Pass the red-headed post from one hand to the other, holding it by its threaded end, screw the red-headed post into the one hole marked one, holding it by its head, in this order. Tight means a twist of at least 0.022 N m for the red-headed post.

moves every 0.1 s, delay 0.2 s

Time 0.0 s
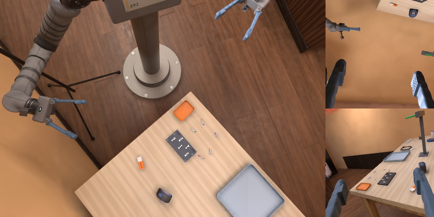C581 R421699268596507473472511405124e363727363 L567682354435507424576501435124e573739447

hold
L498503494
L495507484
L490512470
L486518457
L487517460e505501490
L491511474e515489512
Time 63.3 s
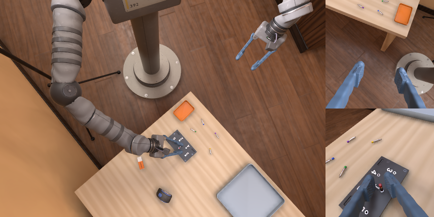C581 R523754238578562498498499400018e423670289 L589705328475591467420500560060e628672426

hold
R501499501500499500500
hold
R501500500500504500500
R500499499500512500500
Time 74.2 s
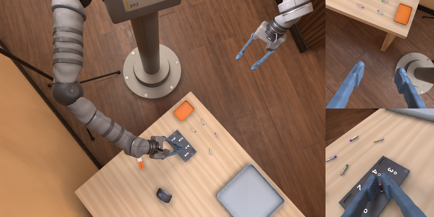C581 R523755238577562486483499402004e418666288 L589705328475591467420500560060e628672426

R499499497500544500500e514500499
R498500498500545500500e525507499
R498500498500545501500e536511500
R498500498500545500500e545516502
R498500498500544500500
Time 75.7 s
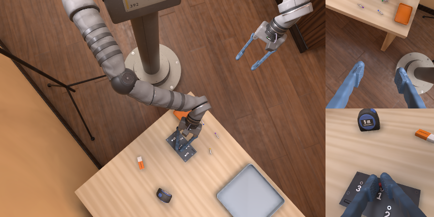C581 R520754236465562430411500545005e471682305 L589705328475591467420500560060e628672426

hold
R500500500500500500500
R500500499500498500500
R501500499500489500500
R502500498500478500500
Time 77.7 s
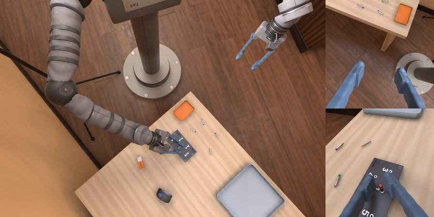C581 R524754238577562484480500402018e420667288 L589705328475591467420500560060e628672426

hold
hold
hold
hold
R500500500500500500482
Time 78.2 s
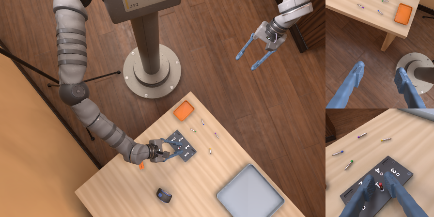C581 R523754238579561506507500400018e425672289 L589705328475591467420500560060e628672426

hold
hold
hold
hold
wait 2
R500500500500506501500
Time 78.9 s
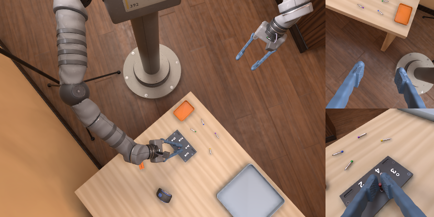C581 R523754238579561506507500400005e425672289 L589705328475591467420500560060e628672426

R501500499500515501500
R501500498500526500500
R501500497501535499500
R500500497501541499500
R500500497500544500500e501485499
R499499497500545500500e513493499
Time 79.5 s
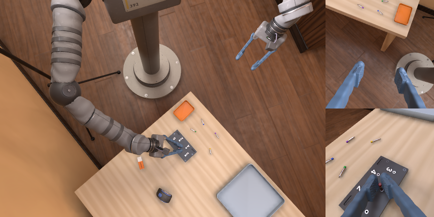C581 R523755237576562481476500403005e417665288 L589705328475591467420500560060e628672426

R499499497500545500500e523501499
R499500497500544500500
R498500498500544500500
R498500498500545501500
R498500498500545501500
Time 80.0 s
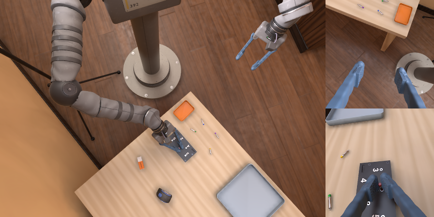C581 R523754236549561438421500438005e426665288 L589705328475591467420500560060e628672426

R498500498500545501500
R498500499499545500500e565521517
R498500499499545500500
R498500499499545500500
R498500500499540500500
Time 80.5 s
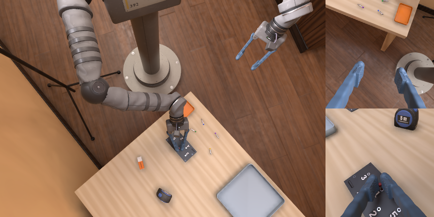C581 R521754236500562421400500499005e451674294 L589705328475591467420500560060e628672426

R498500501499533500512
R499500501499521499500
R500500500500511499500
R500500500
hold
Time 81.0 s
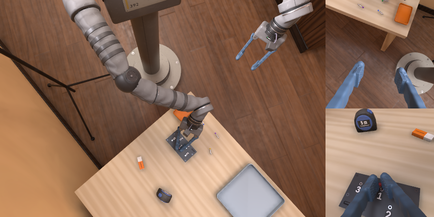C581 R520754236463561431412499547005e472682305 L589705328475591467420500560060e628672426

hold
R500500500500499500500
R501500499500492500500
R501500498500483500500
R501500498500470500500e451480470
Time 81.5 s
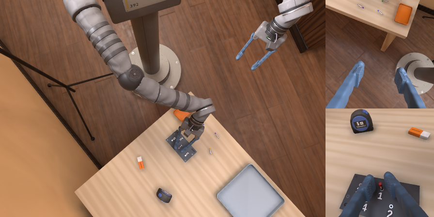C581 R521754236463562430411500546018e471682305 L589705328475591467420500560060e628672426

R502500499500460500500e436474466
R503500500500453500500e428471468
R503501501501450500500e426473474
R503501502501449500500e427474481
R504500503501448500500e430476487
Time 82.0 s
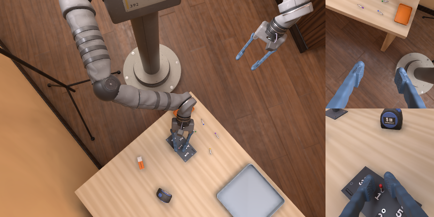C581 R522754235506561421400499493018e446672292 L589705328475591466420500560060e628672426

R504500503501448499500e437478492
R504500503501447499500
R503500504501448499500
R501499504500448500500
R500500504500450500500
